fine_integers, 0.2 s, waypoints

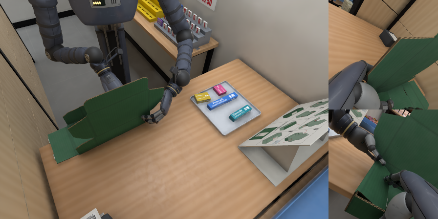R 413 -4 52, 19 22 -96, 93 28 25, 96, tips 15 -12 123, 21 107 124, 4 107 126, -12 107 122, -28 103 103. L 522 64 83, -7 -96 -27, -99 2 17, 41, tips 15 -20 125, 21 -76 126, 4 -76 126, -12 -80 121, -28 -83 109. Base. Camera 1011 -13 734, -58 20 -79, 27 96 4
41321,-366,5216,18191,24908,4514,9600,1542,-1194,12306,2147,10668,12387,372,10670,12553,-1250,10659,12158,-2802,10341,10277,52211,6360,8301,14437,-13045,9103,4125,1483,-1969,12470,2142,-7572,12555,428,-7616,12572,-1233,-8025,12144,-2758,-8282,10939,0,0,0

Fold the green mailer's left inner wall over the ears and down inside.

41319,-405,5014,18225,24942,4408,9600,1560,-1180,12352,2122,10591,12439,370,10658,12558,-1245,10590,12163,-2828,10468,10192,51960,7375,8530,14149,-13835,8735,5285,1483,-1069,12470,2142,-8272,12555,428,-8316,12573,-1233,-8325,12145,-2758,-8582,10939,13,1,0
